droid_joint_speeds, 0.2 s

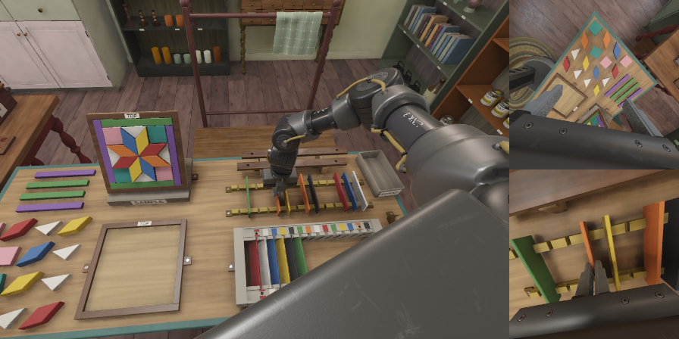R joints 71 36 -116 80 -49 -9 -23, 509 -300 45, 0 0 -100, -39 -92 0, 5. L joints 117 32 -136 49 -82 37 -162, 641 519 434, -1 -2 -100, 99 12 -1, 110. Torso joints 911. Camera 141 5 803, 52 -30 -80, -46 -89 3

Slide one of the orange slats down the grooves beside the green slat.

[0.11, 0.06, 0.00, 0.16, -0.08, -0.01, 0.08, 1.00, 0.00, 0.01, 0.01, 0.01, 0.00, -0.01, 0.00, 0.00, 0.002]
